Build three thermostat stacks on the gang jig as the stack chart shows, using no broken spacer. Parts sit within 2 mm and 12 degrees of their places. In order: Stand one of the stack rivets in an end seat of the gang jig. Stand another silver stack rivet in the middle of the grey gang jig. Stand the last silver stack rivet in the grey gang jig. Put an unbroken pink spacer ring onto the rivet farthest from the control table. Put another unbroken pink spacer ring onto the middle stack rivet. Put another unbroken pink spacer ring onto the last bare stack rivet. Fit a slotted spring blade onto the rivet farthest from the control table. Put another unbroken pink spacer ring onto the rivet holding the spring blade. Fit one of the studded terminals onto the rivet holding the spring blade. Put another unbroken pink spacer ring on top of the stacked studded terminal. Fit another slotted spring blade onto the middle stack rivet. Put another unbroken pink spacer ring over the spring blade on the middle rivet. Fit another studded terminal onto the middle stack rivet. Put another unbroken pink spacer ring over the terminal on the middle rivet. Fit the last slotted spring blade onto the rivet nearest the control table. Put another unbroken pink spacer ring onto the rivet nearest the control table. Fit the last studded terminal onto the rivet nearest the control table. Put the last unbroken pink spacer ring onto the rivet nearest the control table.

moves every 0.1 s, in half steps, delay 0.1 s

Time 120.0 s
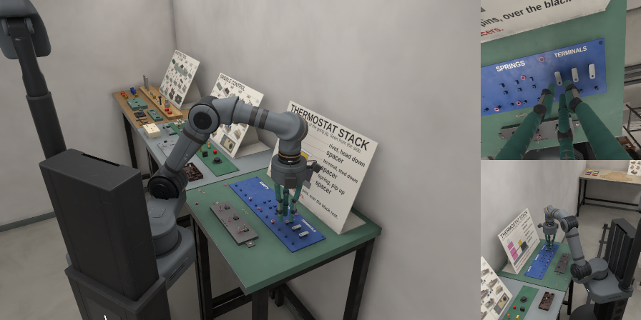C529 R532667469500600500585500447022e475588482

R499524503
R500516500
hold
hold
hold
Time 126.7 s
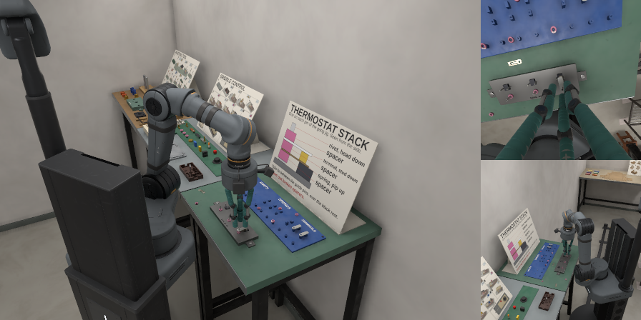C529 R497665460501600500586500449019e446579485

R566500559
R566500559501502497500
R566502559
R566502559
R561504553
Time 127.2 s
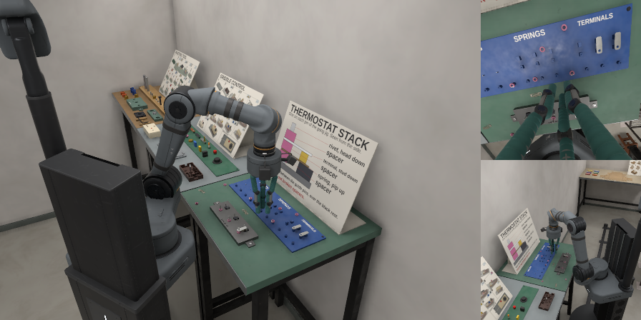C529 R515664476500600500585500448019e459582487

R553508545
R541512534502502499500
R527516523
R515514513
hold
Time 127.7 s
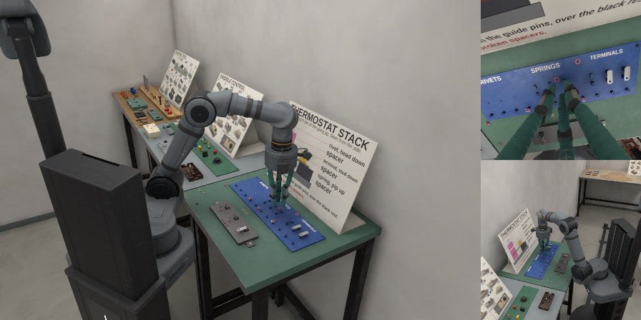C529 R529667489499600500585501447019e471586490

hold
hold
hold
hold
R503508505
R505516511
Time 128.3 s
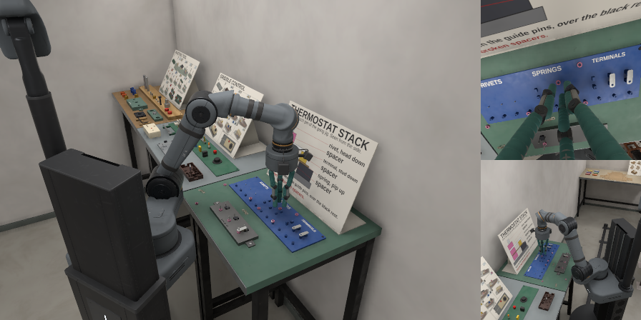C529 R529667489500600501585500447019e471587490

R505522511
R504522507
R501518502
R500514500
R500508500
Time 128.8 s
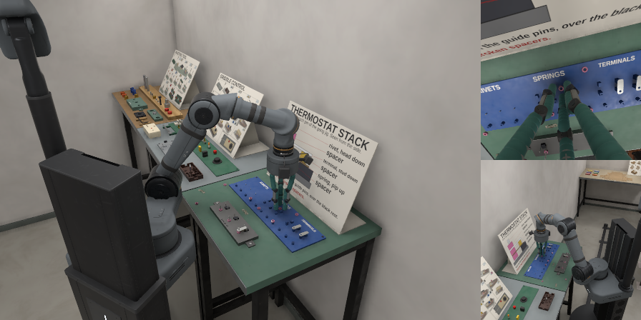C529 R530672491500600500585500447019e472588491

hold
hold
R500500500500500500481
hold
hold
hold
